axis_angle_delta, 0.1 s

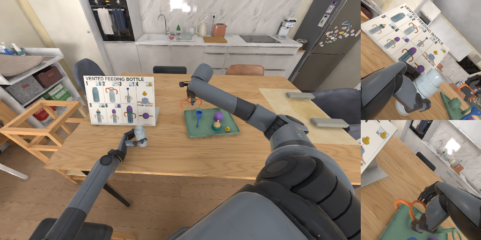R 624 -402 180, 0 0 -100, 92 -39 0, 51, tips 17 11 123, 26 78 125, 6 79 125, -14 42 56. L 605 -79 67, 2 -99 -12, -100 -2 0, 47, tips 17 -13 124, 26 -76 125, 6 -77 124, -15 -79 121. Head -30 45. Camera 121 -41 618, 62 -35 -70, -50 -87 0

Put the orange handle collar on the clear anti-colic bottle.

right position: -0.3 5.6 1.6; rotation: 0.00 0.00 1.00 2.5; gripper: 3.6; thumb: 0.1 1.2 -0.1; index: -0.1 -0.6 -0.1; middle: 0.0 -0.6 -0.1; ring: 0.0 0.0 0.0
left position: 0.0 0.0 0.0; rotation: -0.39 0.92 0.01 0.1; gripper: 3.2; thumb: 0.1 -1.7 -0.2; index: -0.1 0.9 -0.1; middle: 0.0 0.5 -0.1; ring: 0.0 0.2 0.0
head: 0.1 0.0
